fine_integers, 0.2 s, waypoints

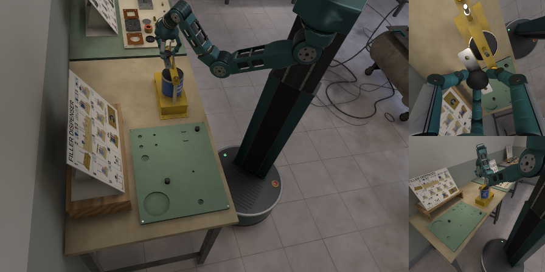R 187 -532 1112, 0 0 -100, 22 98 0, 38, tips 0 -26 152, 25 14 152, -23 13 152. Base. Camera 1084 73 1974, -56 -22 -80, -51 85 13
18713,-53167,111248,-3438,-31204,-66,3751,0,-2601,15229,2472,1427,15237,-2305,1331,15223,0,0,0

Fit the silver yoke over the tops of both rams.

14905,-54196,113231,-3442,-31201,-25,2249,0,-932,14542,384,234,14244,-313,136,14228,1,1,0
